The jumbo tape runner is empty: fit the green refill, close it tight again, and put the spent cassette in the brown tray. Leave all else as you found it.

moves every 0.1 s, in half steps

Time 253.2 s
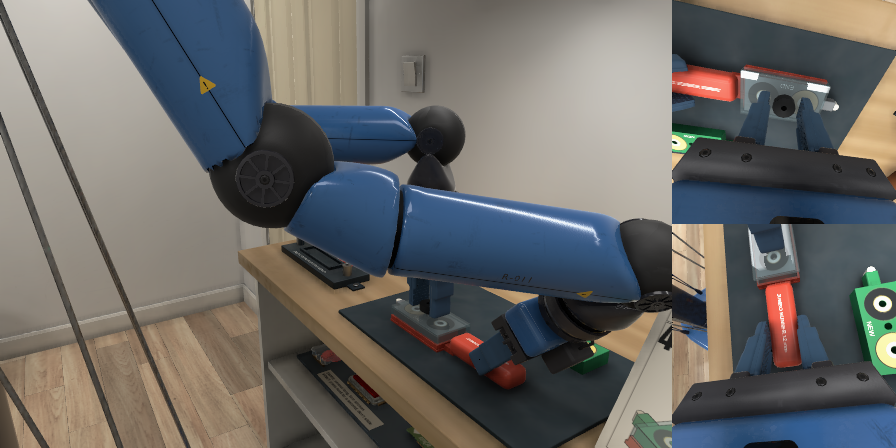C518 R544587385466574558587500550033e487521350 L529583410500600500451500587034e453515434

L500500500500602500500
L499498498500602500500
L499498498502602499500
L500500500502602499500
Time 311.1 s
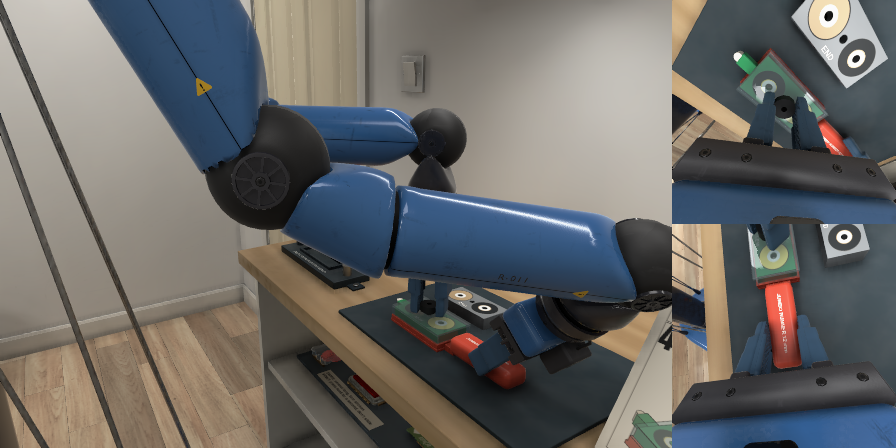C518 R543587385467575558587500549033e486521350 L529584410500600500585500448023e454514434

L501500502500610500500
L501500502500610500500
L501500502500608500500
L500500500500600500510
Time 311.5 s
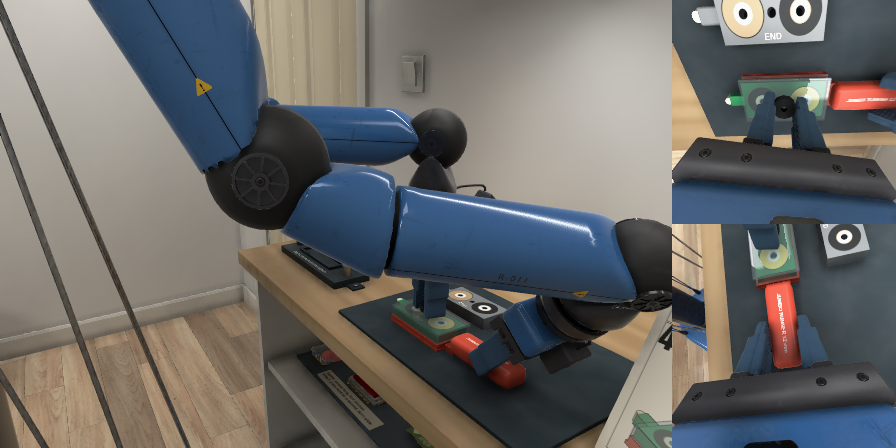C518 R543587385467575558587500549033e486521350 L529584410499600500528500404023e454514434

L500500500500562500500
hold
hold
L500500500500500500500
hold
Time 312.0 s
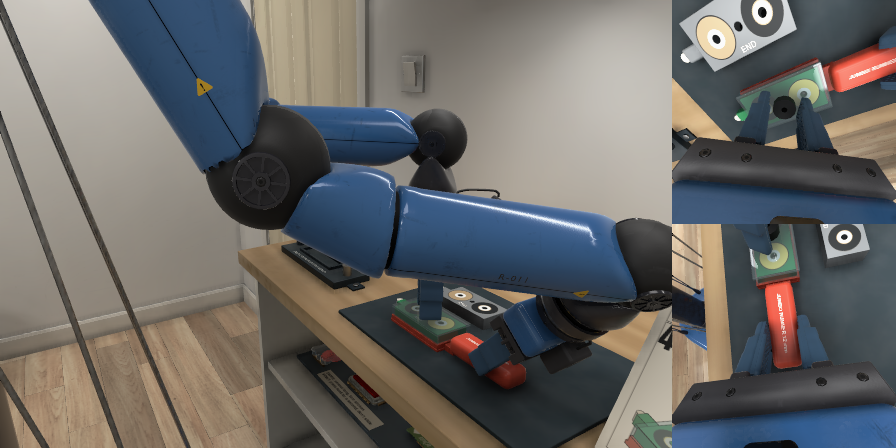C518 R544587385467575558587500549033e486521350 L529584410499600500491500400033e454514434

hold
L500498500500454500500
L500498500500408500500
L500500500500392500500
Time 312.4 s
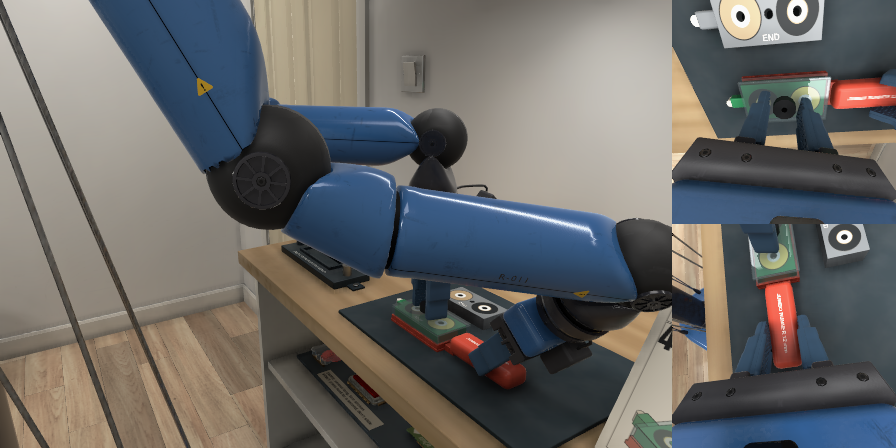C518 R544587385467575558587500549033e486521350 L529584410499600500535500406033e454514434

L500500500500392500500
L500500500502392499500
L500500500502392499500
L500500500500390500500
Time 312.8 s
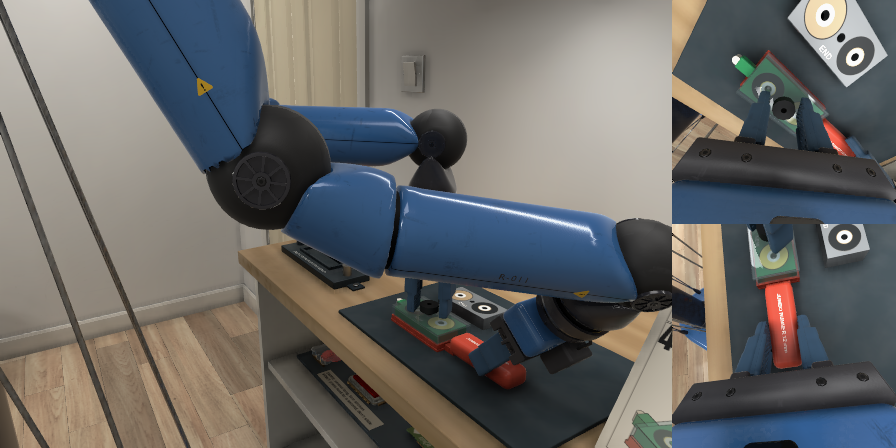C518 R544587385467575558587500549033e486521350 L529584410500600500593500463033e454514434

L500498500500392500500
L500498500500392500500
L500500500500392500500
L498500501500392500500
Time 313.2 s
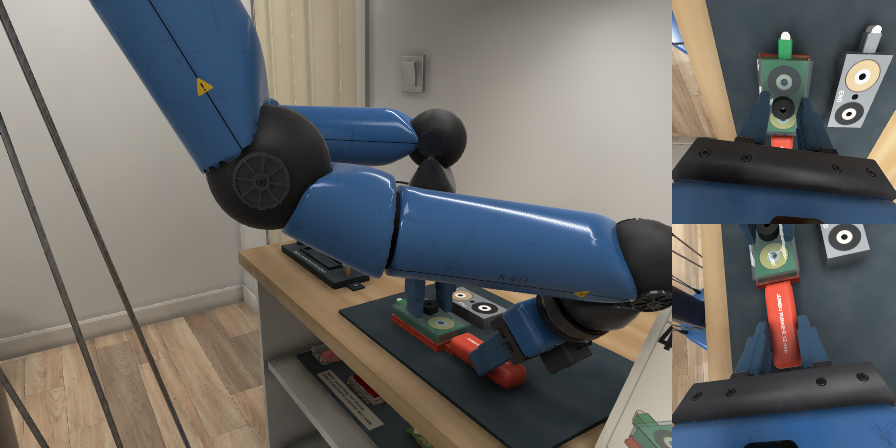C518 R544587385467575558587500549033e486521350 L529584410500600500590500544033e454514434

L500500500500392500500
L500500500500392500500
L500498500500392500500
L500498500501392502500
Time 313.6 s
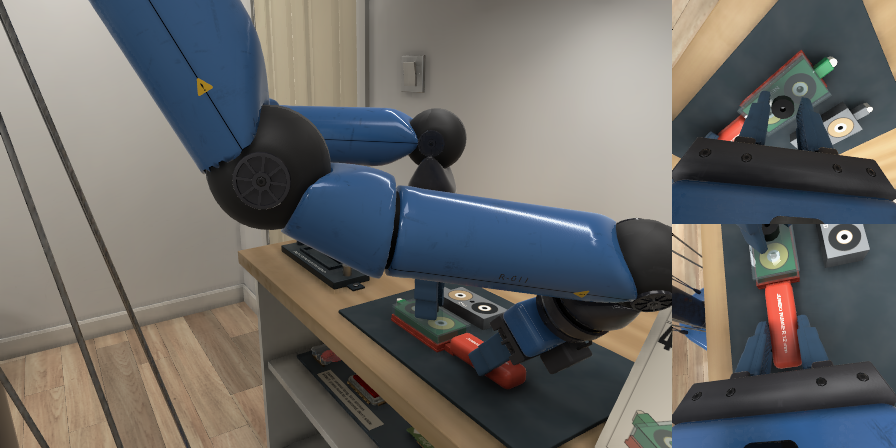C518 R544587385467575558587500549033e486521350 L529584410500600500527500596033e454514434

L499500498501392502500
L500500500500392500500
L498500501500392500500
L498500501500390500500
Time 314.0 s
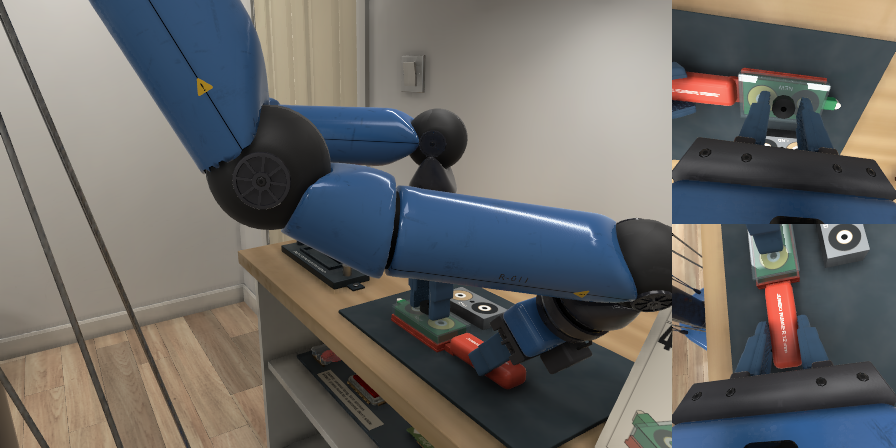C518 R544587385467575558587500549033e486521350 L529584410499600500447500585033e454514434

L500500500502390499500
L500498500502392499500
L500498500500392500500
L500500500500392500500
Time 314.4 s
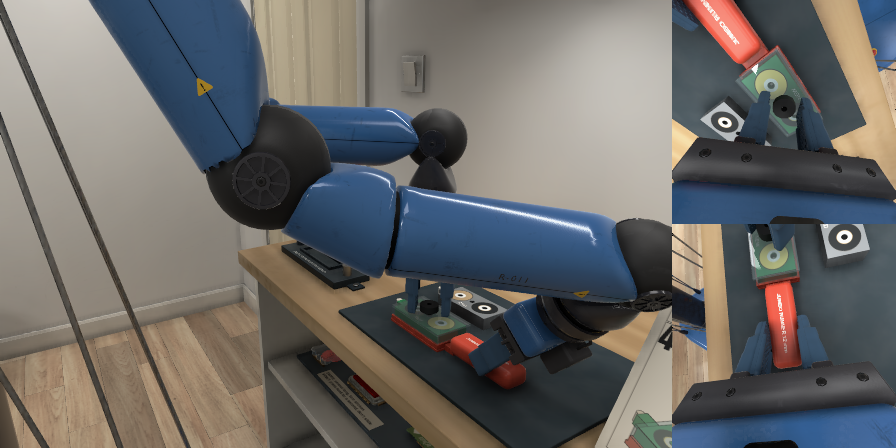C518 R544587385467575558587500549033e486521350 L529584410499600500402499517033e454514434

L500500500500392500500
L500500500500392500500
L500500500500392500500
L500498500502392499500
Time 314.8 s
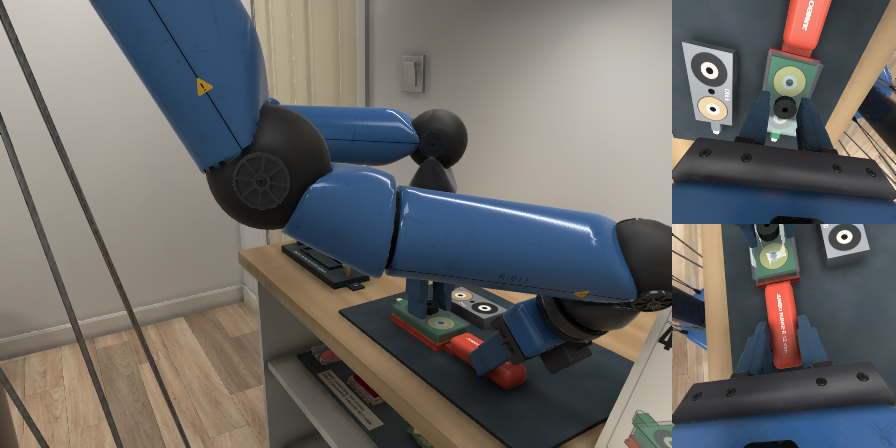C518 R544587385467575558587500549033e486521350 L530584410499600500415499447033e454514434

L500498500502398499500
L499500498500436500500
hold
hold
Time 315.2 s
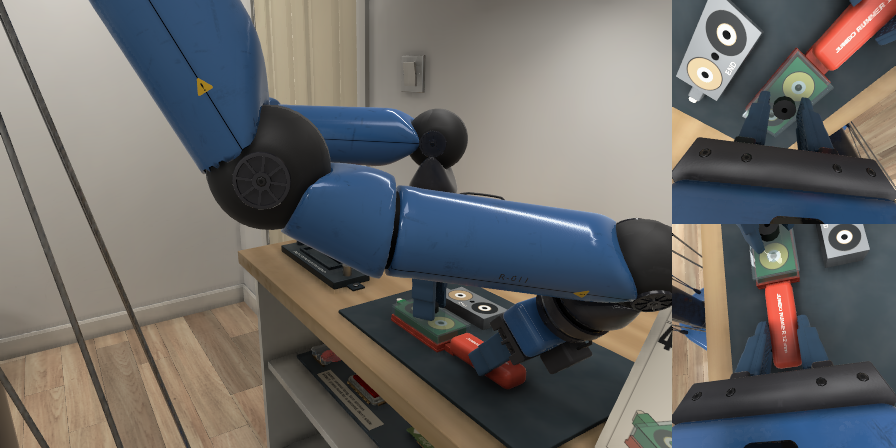C518 R544587385467575558587500549033e486521350 L530584410499600500450500413033e454514434

L500498500500500500466
hold
hold
hold
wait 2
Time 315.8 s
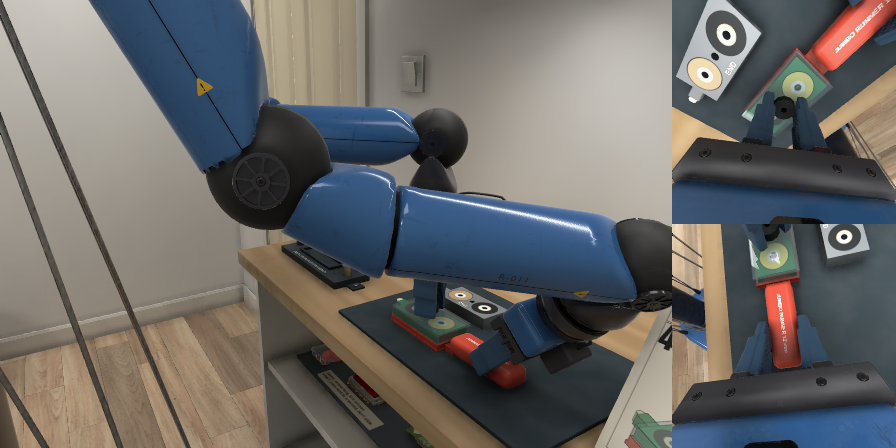C518 R544587385467575558587500549033e486521350 L530584410499600500450499413024e454514434

L499500503500508500500
L499500503500546500500
L499500503500588500500
L498500501500606500500
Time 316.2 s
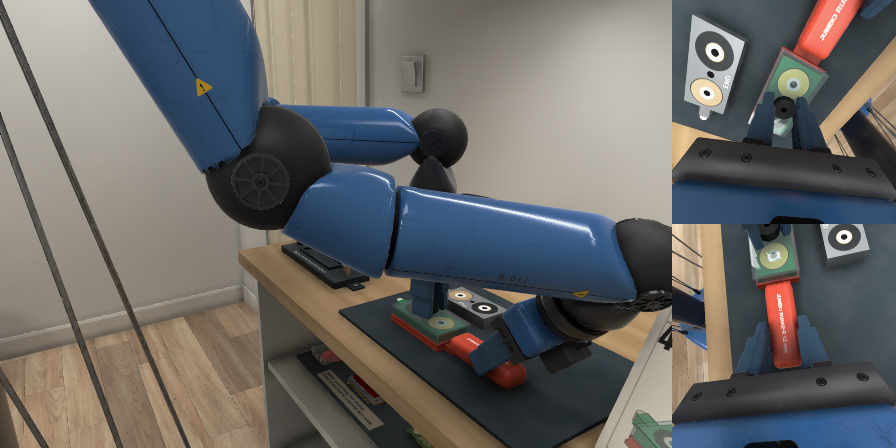C518 R544587385467575558587500549033e486521350 L530584410499600500423499436024e454514434

L499500503500608500500
L501500502500610500500
L501500502500610500500
L501500502500610500500
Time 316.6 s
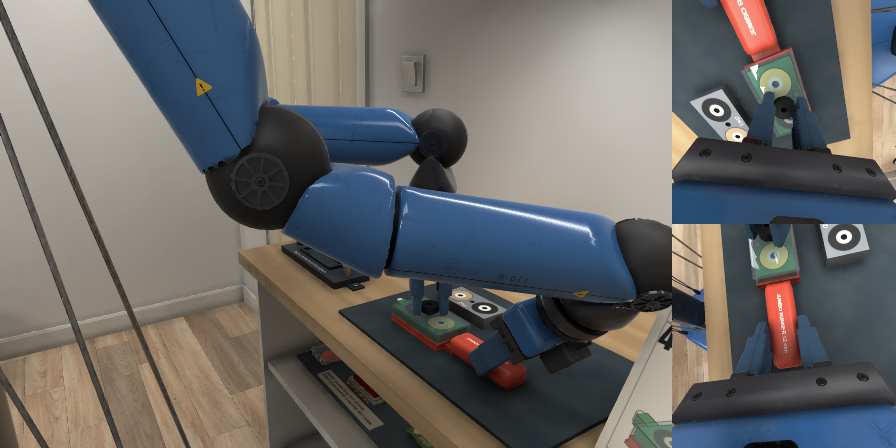C518 R544587385468575558587500548033e486521350 L529584410500600500401499514024e454514434

L501500502498608501500
L501500502498608501500
L501500502500610500500
L501500502500608500500
